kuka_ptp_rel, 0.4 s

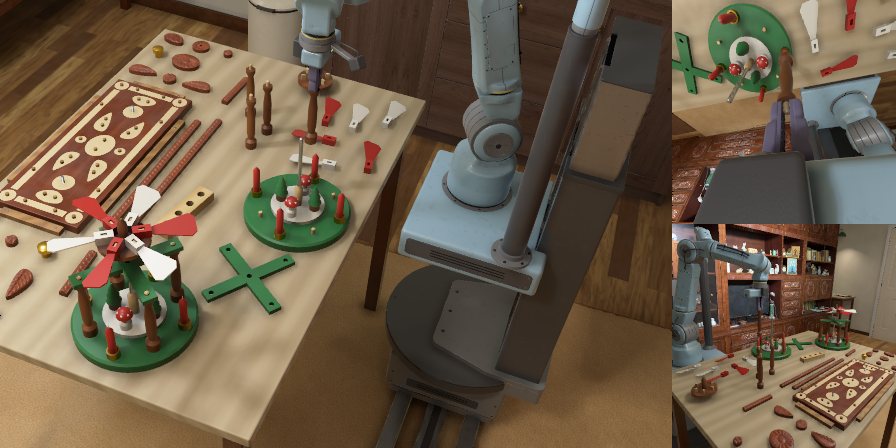R joints -25 8 12 97 -28 90 11, 400 241 265, 0 0 -100, 0 -100 0, 6. Torso joints 373. Base. Camera -42 1494 1163, 20 -69 -69, -93 -35 8

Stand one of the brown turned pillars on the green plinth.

PTP_REL {A1 -5.28, A2 -1.79, A3 3.73, A4 10.34, A5 3.98, A6 -10.79, A7 13.34}
GRIP(0.0)
